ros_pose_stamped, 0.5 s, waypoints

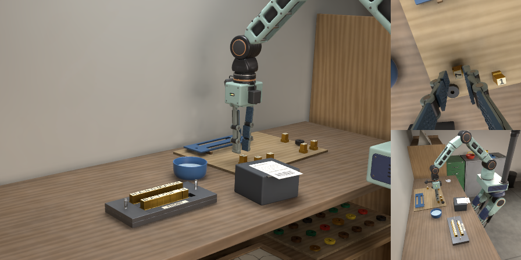R 556 90 869, 0 0 -100, 6 -100 0, 28. Base. Camera -521 1166 1298, 74 -62 -25, -64 -77 2
pose: {position: {x: 0.5560, y: 0.0896, z: 0.8689}, orientation: {x: -1.000, y: -0.029, z: -0.001, w: 0.000}}
gripper: {position: 0.0281}
base: {forward: 0.0000, left: 0.0000, turn_left: 0.000}

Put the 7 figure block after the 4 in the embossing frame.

pose: {position: {x: 0.5550, y: 0.0872, z: 0.8518}, orientation: {x: -1.000, y: -0.031, z: -0.002, w: -0.002}}
base: {forward: -0.0001, left: 0.0001, turn_left: 0.000}
